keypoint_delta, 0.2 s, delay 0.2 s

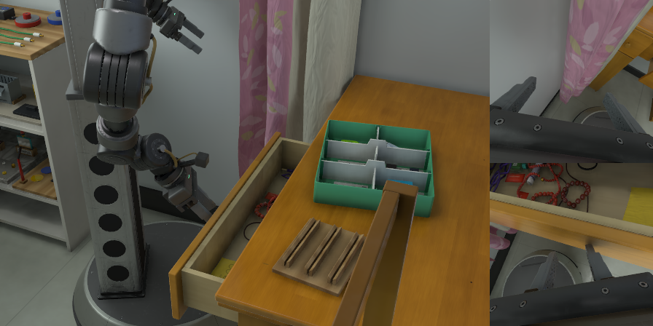R -77 835 1082, 59 81 7, 10 1 -99, 46. L -139 688 1737, 77 63 1, 1 2 -100, 110. Base. Camera 1526, 0 54 84, 100 0 0

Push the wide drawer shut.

R576510468526485491514484481 L501500499500499500500499500 B500500500
